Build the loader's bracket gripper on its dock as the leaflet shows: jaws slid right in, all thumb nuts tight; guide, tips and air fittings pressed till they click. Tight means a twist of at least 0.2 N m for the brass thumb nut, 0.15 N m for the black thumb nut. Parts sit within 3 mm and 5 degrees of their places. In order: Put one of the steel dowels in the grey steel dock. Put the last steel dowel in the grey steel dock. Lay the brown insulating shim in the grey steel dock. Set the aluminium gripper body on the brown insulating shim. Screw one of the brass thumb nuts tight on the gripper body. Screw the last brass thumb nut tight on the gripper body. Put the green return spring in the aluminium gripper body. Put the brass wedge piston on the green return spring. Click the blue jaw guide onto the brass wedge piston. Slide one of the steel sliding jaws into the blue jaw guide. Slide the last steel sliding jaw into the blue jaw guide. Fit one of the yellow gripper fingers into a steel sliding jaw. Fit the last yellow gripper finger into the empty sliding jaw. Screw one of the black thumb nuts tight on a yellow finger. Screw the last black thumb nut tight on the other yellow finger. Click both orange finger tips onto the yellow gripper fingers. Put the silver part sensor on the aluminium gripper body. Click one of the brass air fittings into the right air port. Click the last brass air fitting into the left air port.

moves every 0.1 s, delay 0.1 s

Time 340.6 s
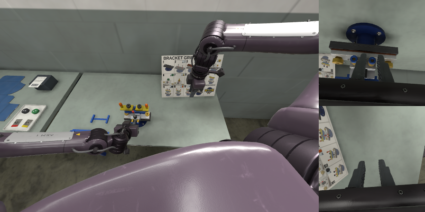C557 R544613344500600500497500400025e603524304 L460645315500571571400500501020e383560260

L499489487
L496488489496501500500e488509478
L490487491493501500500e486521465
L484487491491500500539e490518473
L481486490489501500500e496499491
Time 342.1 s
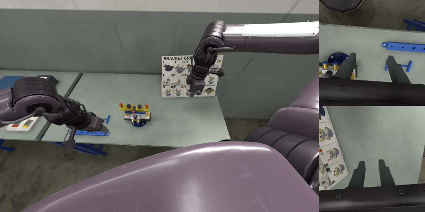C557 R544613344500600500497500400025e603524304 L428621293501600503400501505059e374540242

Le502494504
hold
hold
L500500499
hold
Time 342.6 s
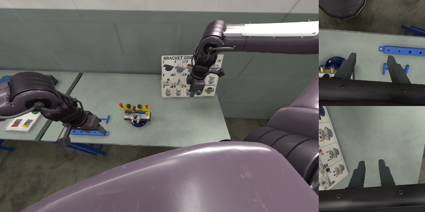C557 R544613344500600500497500400025e603524304 L427621292500600500400500505059e375538243

hold
hold
hold
hold
hold
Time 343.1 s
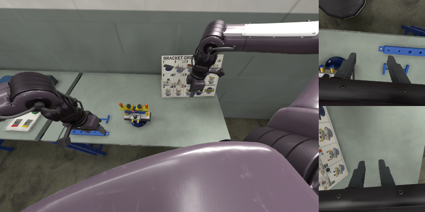C557 R544613344500600500497500400025e603524304 L427621292500600500400500505059e375538243

hold
hold
hold
hold
hold
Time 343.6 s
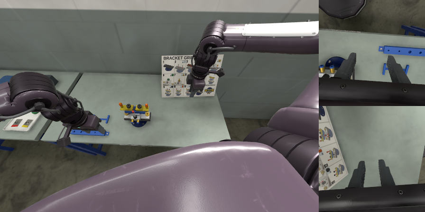C557 R544613344500600500497500400025e603524304 L427621292500600500400500505059e375538243

done
